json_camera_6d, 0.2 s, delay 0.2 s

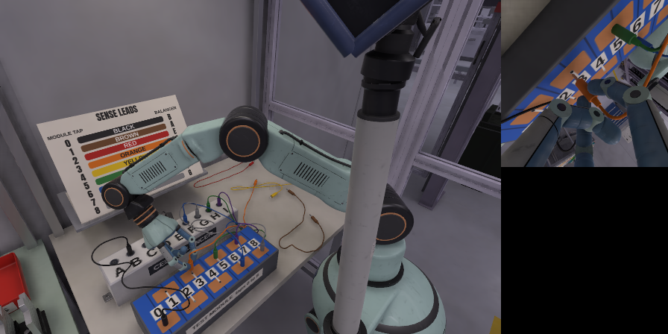R -168 255 722, 60 78 18, 69 -40 -60, 20, tips 0 28 101, 12 6 145, -12 6 145. Base. Camera 742, 3 -84 -54
{"arm": {"position": [-0.168, 0.255, 0.722], "rotation": [0.394, -0.482, 0.783, 0.693, -0.403, -0.597], "gripper": 0.020, "thumb": [0.000, 0.028, 0.101], "index": [0.012, 0.006, 0.145], "middle": [-0.012, 0.006, 0.145]}, "base": [0.000, 0.000, 0.000]}

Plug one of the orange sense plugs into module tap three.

{"arm": {"position": [-0.168, 0.266, 0.729], "rotation": [0.393, -0.483, 0.783, 0.693, -0.404, -0.597], "gripper": 0.006, "thumb": [0.000, 0.028, 0.101], "index": [0.004, 0.006, 0.141], "middle": [-0.003, 0.005, 0.141]}, "base": [0.000, 0.000, 0.000]}
